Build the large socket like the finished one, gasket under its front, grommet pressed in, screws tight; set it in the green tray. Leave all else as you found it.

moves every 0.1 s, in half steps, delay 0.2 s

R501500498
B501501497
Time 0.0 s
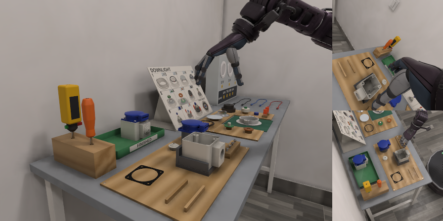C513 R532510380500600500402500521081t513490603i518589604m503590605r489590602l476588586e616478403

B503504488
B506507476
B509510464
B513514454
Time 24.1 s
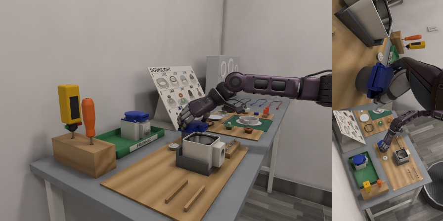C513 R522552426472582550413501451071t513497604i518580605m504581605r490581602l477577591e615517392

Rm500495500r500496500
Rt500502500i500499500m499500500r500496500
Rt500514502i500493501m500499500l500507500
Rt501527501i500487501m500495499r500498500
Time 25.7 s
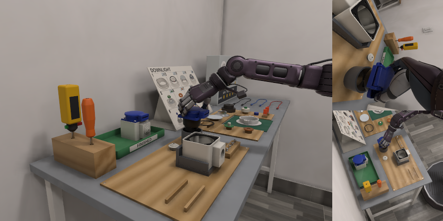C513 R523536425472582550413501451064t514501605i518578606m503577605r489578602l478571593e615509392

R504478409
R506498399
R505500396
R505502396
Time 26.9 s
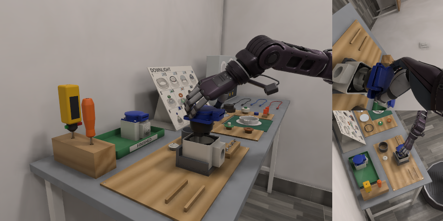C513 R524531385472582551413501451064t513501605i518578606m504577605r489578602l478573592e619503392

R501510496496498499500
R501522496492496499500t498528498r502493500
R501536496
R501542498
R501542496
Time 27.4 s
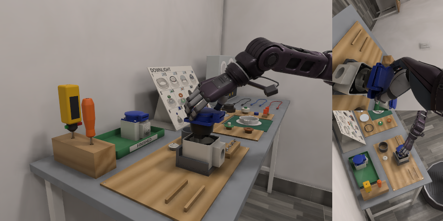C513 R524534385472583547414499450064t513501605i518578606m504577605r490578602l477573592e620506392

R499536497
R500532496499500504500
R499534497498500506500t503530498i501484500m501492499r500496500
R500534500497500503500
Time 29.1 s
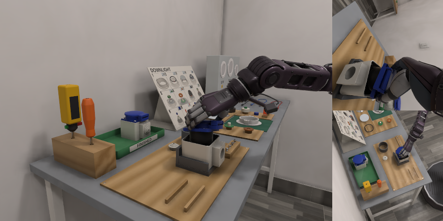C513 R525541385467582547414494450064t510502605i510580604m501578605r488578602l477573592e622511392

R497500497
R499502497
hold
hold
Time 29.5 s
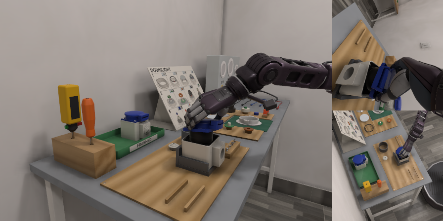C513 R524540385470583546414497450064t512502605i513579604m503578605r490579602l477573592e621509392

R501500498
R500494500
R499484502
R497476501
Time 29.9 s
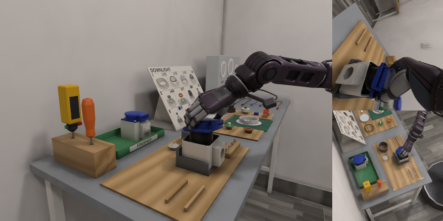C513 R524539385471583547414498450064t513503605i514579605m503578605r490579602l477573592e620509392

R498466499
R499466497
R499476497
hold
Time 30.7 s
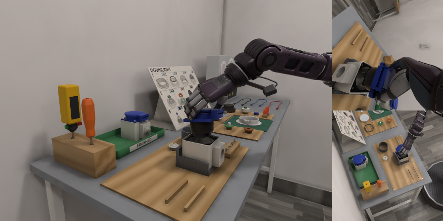C513 R524533386472584547414500450063t514503605i515579605m503578606r490579602l477573592e620505392

R500502494509496504500
R501506492520494508500t499528497i500483500r501494500
R504506491524494510500e513506501
R503506493520494508500e513506501
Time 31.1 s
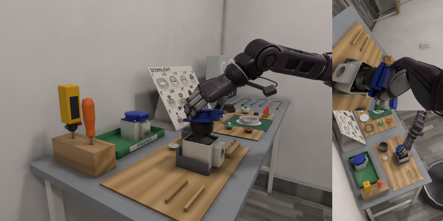C513 R524533385470581550414500448063t514503605i515579605m503578606r490579602l477573592e620506392

R500510494513496505500e508504501
R500518496507496503500
R499520497
R501522498
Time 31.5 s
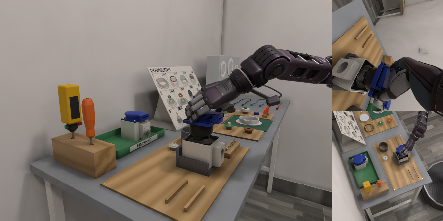C513 R525535385464573558416503446063t514503605i514579605m503578606r490579602l477573592e622507392

hold
R500504496t498528498i500484501m501490499r502494501
hold
hold
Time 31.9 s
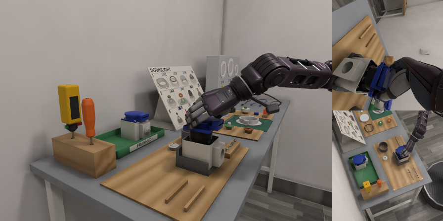C513 R525538385464573558417503445063t514503605i514579605m503578606r490579602l477573592e622509392

Ri500484500r501496500
hold
hold
R501502498501500498500
R501508498501498498500
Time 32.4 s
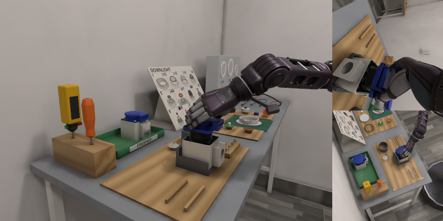C513 R525538385464573558417503445064t512502605i514579605m503578606r491579602l477573592e622509392

R501512498
R501514498501498498500
R498514499t502529498i500485501
hold
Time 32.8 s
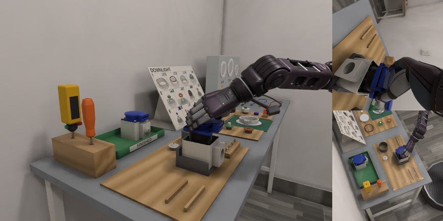C513 R525539384463572558417503444064t512502605i513579605m503578606r491579602l477573592e622510392

R497510501
hold
hold
R498502499
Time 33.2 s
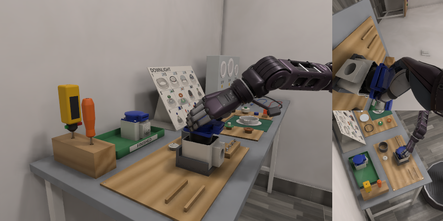C513 R525540384463572559417503444063t512502605i513579605m503578606r491579602l477573592e622510392

R501496498
R500496496t503529498i501485500r500495501
R501498492
R501500492
R502504494
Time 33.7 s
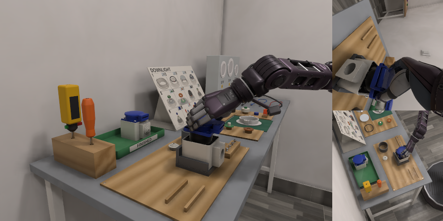C513 R525539384464573558417504444063t513503605i513579605m503578606r491579602l477573592e622509392

R499506497r500497500
R499508497
hold
Rt499528498
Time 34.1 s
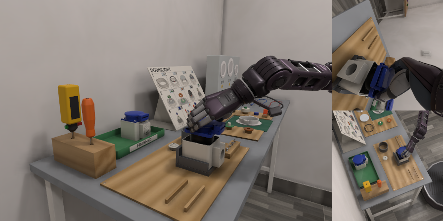C513 R525540383464573558417504444063t514503605i514579605m503578606r491579603l477573592e622510392

hold
hold
R497502501496500499500
R497504503495498496500
R497510503
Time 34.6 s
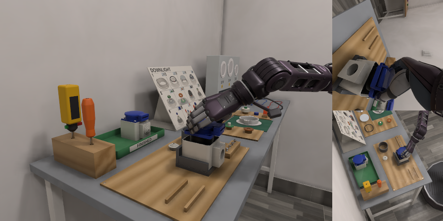C513 R525541383464573558417504444063t514503605i514579605m503578606r491579603l477573592e622510392

R498512499
R499510497
hold
hold
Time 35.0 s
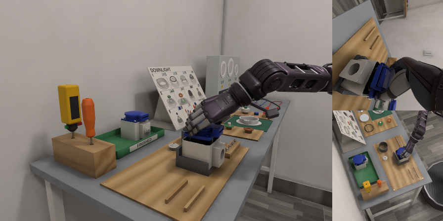C513 R525543384465575556418504443063t514503605i514579605m503578606r491579603l477573592e622511392

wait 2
R501502498498502506500
R501504498497502512500
R501506498497502512500
R501506498
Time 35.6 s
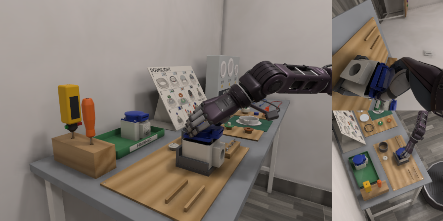C513 R525544384463574556418502443063t514503605i514579605m503578606r491579603l477573592e623513392

R501504496
R503502497t499529497i500485500m502490498r501496500
R503502499501500496500
R501504498503500493500
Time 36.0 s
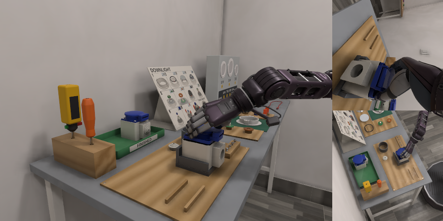C513 R525545384461573555417498444063t514503605i514579605m503578606r491579603l477573592e625514392

R497504497503500493500
R497506497501500492500
hold
hold
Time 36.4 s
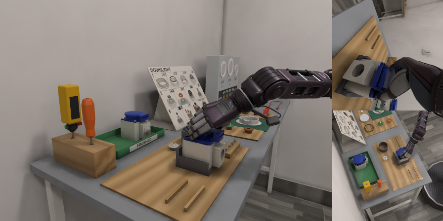C513 R525546384463574556417502444063t513503605i514579605m504578605r491580602l477573592e623513392

hold
Rt500514500i500492501m501495500r500498500
Rt501500500i500500501m500499500r500499500l500501500
Rt500498500i500502500m500502500r500502500l500502499
Rt500496501i500504500m500504500r500504500l500504499
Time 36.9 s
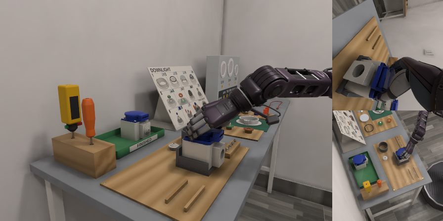C513 R525546384464575556417503444065t512502605i513580605m503579605r491580602l477573592e623513392

Rt500492499i501508499m501509500r500508500l499512495
Rt501490498i503508499r499506500
Rt501491498i503506499l500508496
R499500497t500497499i503501500m500501500l500503498
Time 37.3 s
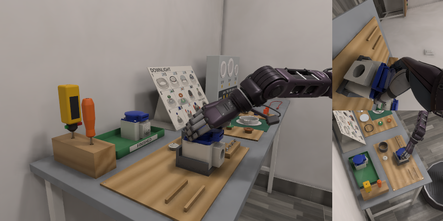C513 R525546384465575556417503444081t513494604i514588604m503587605r491587602l477583588e623513392

Ri502499501
Rr499501500
Rl500501500
hold
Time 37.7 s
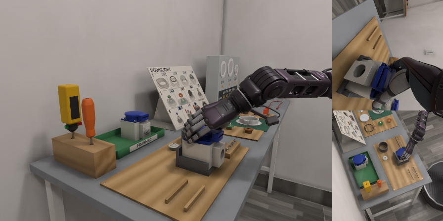C513 R525546384465575556417503444081t513490603i517588605m503588605r490588602l477586586e622513392

hold
R499496497
R499492497
R500492500
R504496501
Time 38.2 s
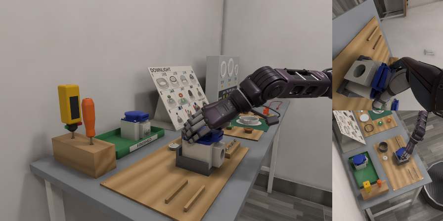C513 R525546384465575556417503444081t513490603i517587605m503588605r489589602l477587586e622513392

R506498502
R506500500
hold
hold
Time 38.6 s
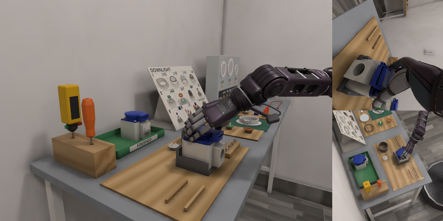C513 R526545385465575556417503444081t513491603i517587605m503588605r489589602l477587586e623513392

hold
R500498500
R502498501
R504498501
R504500501
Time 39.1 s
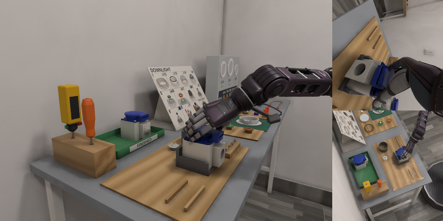C513 R526545385465575556417503444081t513491603i517587605m503588605r489589602l477587586e624513392

hold
R500500500
R497498497i500499500
R493496495
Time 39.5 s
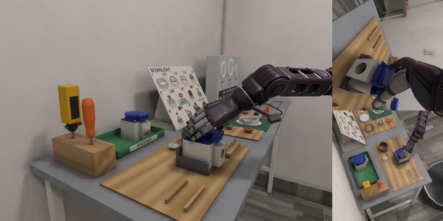C513 R527545385465575556417503444081t513491603i518589604m503588605r489589602l477587586e625513392

R493496495
hold
hold
Ri500504499
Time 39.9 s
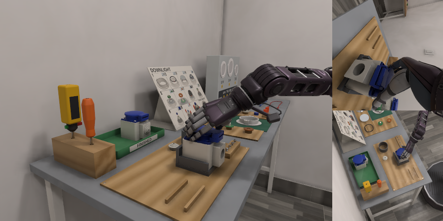C513 R526545385465575556417503444081t513491603i518585606m503588605r489589602l477587586e624512392

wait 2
Ri500502499
R501496496i499500500
R507482488i499500500
R510466480i500501500
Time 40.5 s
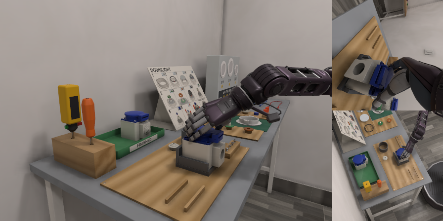C513 R526545385465575556417503444081t513491603i518588605m503588605r489589602l477587586e624512392

R507456481
R501458492i501500500
R499472497
hold
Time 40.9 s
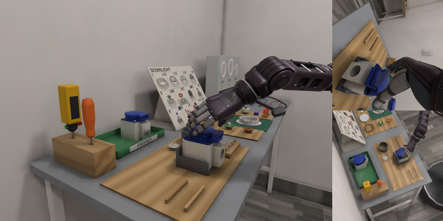C513 R528538382465575556417503444081t513491603i518588605m503588605r489589602l477587586e624508392

hold
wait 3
R498500499
hold
hold
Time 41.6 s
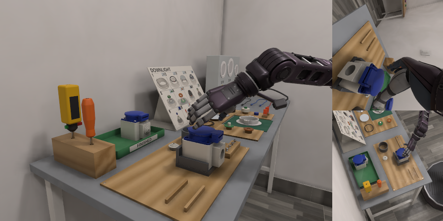C513 R528536383465575556417503444081t513491603i518586605m503588605r489589602l477587586e624508392

hold
Rt500494498i500501500m500487500r500491501l500490505
Rt500503501i500494501m500480500r500480502l498488505
Rt499511502i500493502m499485502r498480502l496482506
Ri500492502m500482497r498481499l498482504
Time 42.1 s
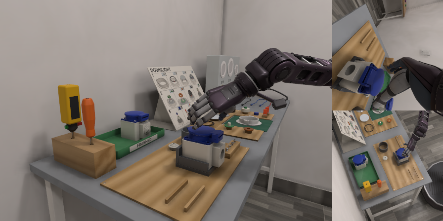C513 R527536383465575556417503444080t513489603i518585606m503576605r489579604l476579590e624508392

Rt500507501i500493501m500482496r500481497l500482502
Rt500504499i500498500m500482494r502482496l503483500
Rt501504499i500499500m501484493r502483494l505484498
Ri500497499m501485492r502484492l505487497
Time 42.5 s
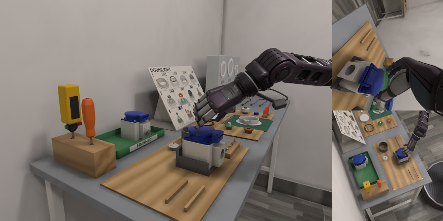C513 R527536383465575556417503444052t512501605i518576607m503554602r489553602l474556594e624508392

Ri500496500m501487493r502485491l504491497
Ri500496500m500488494r502486489l502495497
Ri500494499m501493496r502489490l502496497
Ri500496499r501493491l501497497
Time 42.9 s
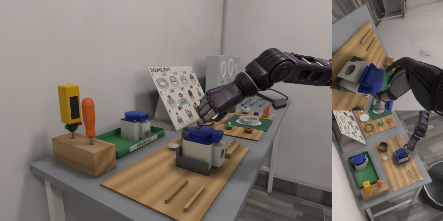C513 R527536383465575556417503444037t513505605i518573607m504536593r491533591l480542590e624508392

Ri500496499m500499499r500497493l502496497
R494500504496504499500i500497499r500499494l502497496
R484498517488514497500r500500494l502497496
R472498532482522497500l501497496
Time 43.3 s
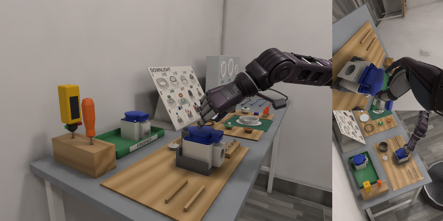C513 R527536383466575556417503445033t513505605i518566606m504533591r492526580l482537586e624508392

R465498540475526497500r500500498l501497496e467492502
R463498544474528496500l502498496
R463496544474530496500l502498496
R463496544474530496500
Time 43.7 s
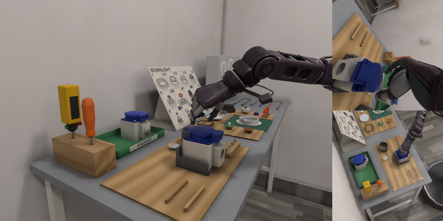C513 R522536391476585548409498459032t513504605i518565605m504533590r492526576l482534581e617506392

R463496544473530498500
R464496546474530496500
R464498546474530496500l501500500
R463498545474530496500
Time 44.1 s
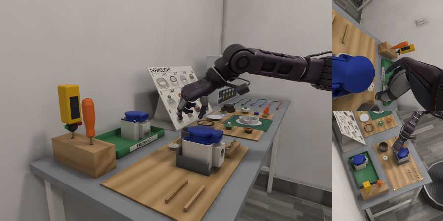C513 R515536400487593535402494480032t513504605i518565605m504533590r492526575l483532579e608506392

R463498544474530496500
R467506545475530497500
R472520543475528497500
R481540538477526497500
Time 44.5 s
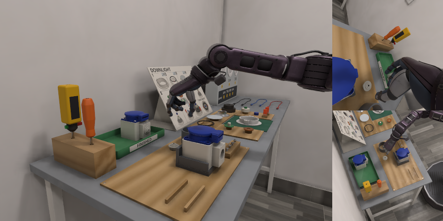C513 R508537409496598518400495502032t513504605i518565605m504533590r492526575l483533579e597506389

R491560529482522497500
R498572521486518499500
R502570518488514497500
R502552512492510499500e493520495
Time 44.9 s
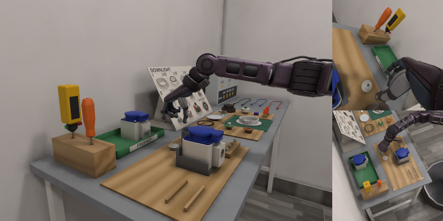C513 R506548415499600504402499518032t513504605i518565605m504533590r492526575l483533579e591511387

hold
hold
R501498498
hold
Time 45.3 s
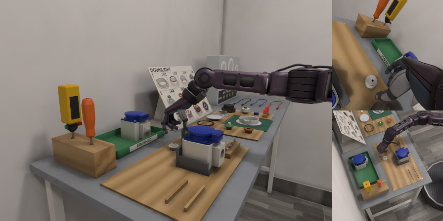C513 R506555417500600500402500522032t513504605i518565605m504533590r492526575l483533579e590513387

hold
hold
R497516481
R493532469
R494538472
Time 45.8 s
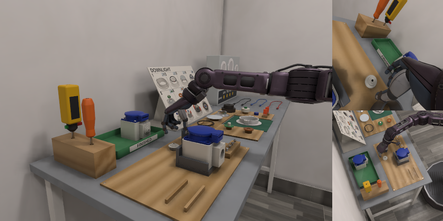C513 R506555416500600500402500522032t513504605i518565605m504533590r492526575l483533579e590514387

R494532483
R497526490
R498524495
R501514498
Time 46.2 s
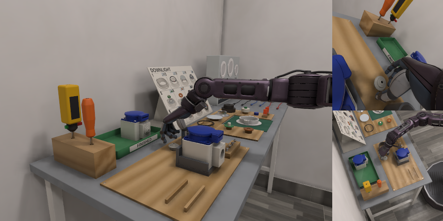C513 R505562412500600500402500522032t513504605i518565605m504533590r492526575l483533579e591518386

hold
hold
hold
hold
Rt500507500i500496500
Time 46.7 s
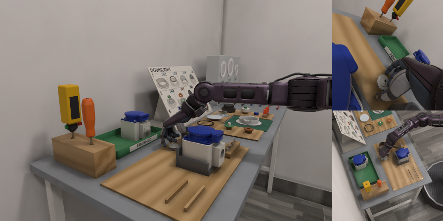C513 R505564412500600500402500522032t513504605i518565605m504533590r492526575l483533579e591519386

Rt500512500
hold
hold
hold
Rt499504499i500499500
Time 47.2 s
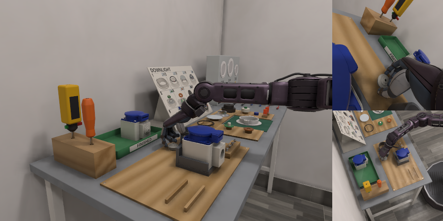C513 R505564412500600500402500522020t513515605i518562605m504533590r492526575l483533579e591519386

Rt499505499i500498500
Rt499505499i500497500
Rt500505499i499496500
Rt501504499i499495499
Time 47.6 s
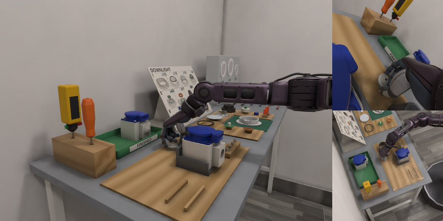C513 R505564412500600500402500522018t512517604i518562606m504533590r492526575l483533579e591519386

Rt502502500i499494499
hold
hold
R499488497
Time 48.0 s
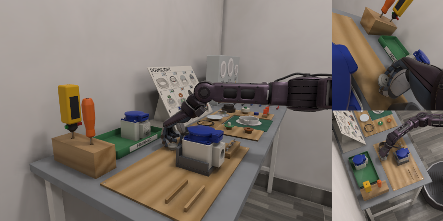C513 R505564412500600500402500522018t513516604i517560605m504533590r492526575l483533579e591519386

R499474497
R501458496506498502500
R502444494512492503500
R506420491518486503500
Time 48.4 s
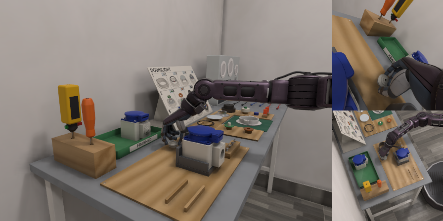C513 R505560412500600501402499521018t513516604i517560605m504533590r492526575l483533579e591517387

R506400490524482505500e523446513
R511396487528480505500
R515410484530478505500
R519436480532476506500
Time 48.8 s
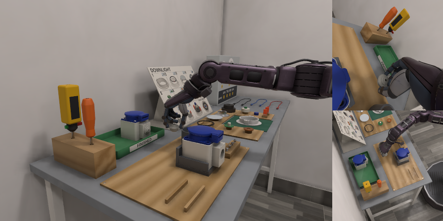C513 R506543411496599516401494510017t513516604i517560605m504533590r492526575l483533579e596508389

R523464475532476506500
R526486472532476506500
R526496472532476506500
R527502470532476506500
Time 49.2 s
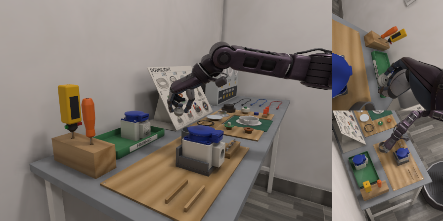C513 R510533408487592536401489492017t513516604i517559605m504533590r492526575l483533579e605505391

R527504470532476506500
R529504471532476506500
R528502472532476506500
R528502472532476506500
